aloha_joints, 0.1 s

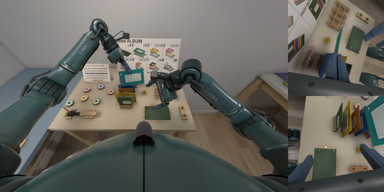R joints 44 32 -45 124 -116 87 -39, 402 -35 942, 21 53 -82, 91 20 36, 108. L joints 69 21 -45 71 -93 101 -34, 540 78 991, -13 -52 -85, -96 -14 24, 1. Torso joints 371. Base. Head 0 50. Camera 106 0 1294, 64 0 -76, 0 -100 0
[1.196, 0.366, -0.787, 1.238, -1.628, 1.766, -0.593, 0.01, 0.772, 0.558, -0.783, 2.165, -2.031, 1.521, -0.683, 0.98, 0.371, 0.000, 0.000, 0.000, -0.001, 0.871]

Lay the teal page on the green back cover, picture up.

[1.174, 0.329, -0.774, 1.221, -1.579, 1.768, -0.443, 0.00, 0.771, 0.579, -0.769, 2.196, -2.043, 1.462, -0.775, 0.98, 0.371, 0.000, 0.000, 0.000, 0.002, 0.870]
